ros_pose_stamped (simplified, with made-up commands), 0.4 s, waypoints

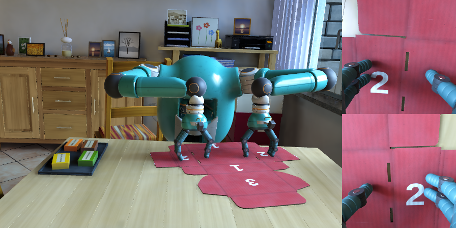R 524 -26 20, 8 2 -100, 27 -96 1, 78, tips 0 -48 145, 12 47 147, -12 45 146. L 468 212 19, 8 4 -100, 26 -97 -1, 81, tips 0 49 145, 12 -48 147, -12 -51 146. Base. Camera 1584 -83 422, -97 -2 -24, -3 100 3
right_pose: {position: {x: 0.5244, y: -0.0260, z: 0.0202}, orientation: {x: -0.990, y: -0.136, z: -0.039, w: 0.003}}
right_gripper: {position: 0.0778}
right_thumb: {thumb_x: 0.0000, thumb_y: -0.0485, thumb_z: 0.1452}
right_index: {index_x: 0.0115, index_y: 0.0474, index_z: 0.1469}
right_middle: {middle_x: -0.0115, middle_y: 0.0454, middle_z: 0.1464}
left_pose: {position: {x: 0.4682, y: 0.2121, z: 0.0194}, orientation: {x: -0.991, y: -0.130, z: -0.040, w: 0.013}}
left_gripper: {position: 0.0808}
left_thumb: {thumb_x: 0.0000, thumb_y: 0.0488, thumb_z: 0.1451}
left_index: {index_x: 0.0115, index_y: -0.0477, index_z: 0.1469}
left_middle: {middle_x: -0.0115, middle_y: -0.0505, middle_z: 0.1462}
base: {forward: 0.0000, left: 0.0000, turn_left: 0.000}

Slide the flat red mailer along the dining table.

right_pose: {position: {x: 0.5410, y: -0.0689, z: 0.0169}, orientation: {x: -0.996, y: -0.080, z: -0.038, w: 0.004}}
right_gripper: {position: 0.0797}
right_index: {index_x: 0.0115, index_y: 0.0481, index_z: 0.1468}
right_middle: {middle_x: -0.0115, middle_y: 0.0495, middle_z: 0.1464}
left_pose: {position: {x: 0.5114, y: 0.1754, z: 0.0165}, orientation: {x: -0.996, y: -0.075, z: -0.042, w: 0.006}}
left_gripper: {position: 0.0748}
left_thumb: {thumb_x: 0.0000, thumb_y: 0.0448, thumb_z: 0.1461}
left_index: {index_x: 0.0115, index_y: -0.0452, index_z: 0.1469}
left_middle: {middle_x: -0.0115, middle_y: -0.0460, middle_z: 0.1470}
base: {forward: 0.0001, left: -0.0001, turn_left: 0.000}
